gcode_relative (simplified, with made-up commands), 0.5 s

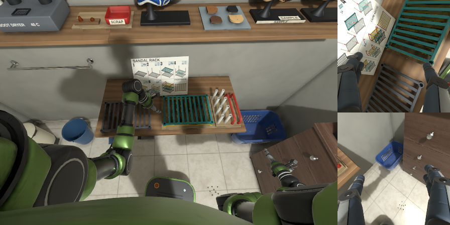R 360 -582 126, 62 -42 -66, -60 -80 -5, 126, tips 0 -75 146, 12 74 147, -12 74 147. L 593 168 223, 57 -23 -79, -78 -47 -42, 126, tips 0 75 145, 12 -74 147, -12 -74 147. Base. Camera 98 9 984, 49 7 -87, 15 -99 0

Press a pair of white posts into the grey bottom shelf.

T1 G91 G1 X20.8 Y17.8 Z-2.9 A1.5 B2.6 C1.6 S103.9
T1 M100 (thumb) 0.0 15.2 -0.1
T1 M100 (index) 0.0 -15.6 -0.1
T1 M100 (middle) 0.0 -15.6 -0.1
T2 G91 G1 X8.8 Y-10.5 Z-3.4 A-0.4 B0.1 C3.6 S104.3
T2 M100 (thumb) 0.0 -15.8 0.4
T2 M100 (index) 0.0 16.1 0.4
T2 M100 (middle) 0.0 16.1 0.4
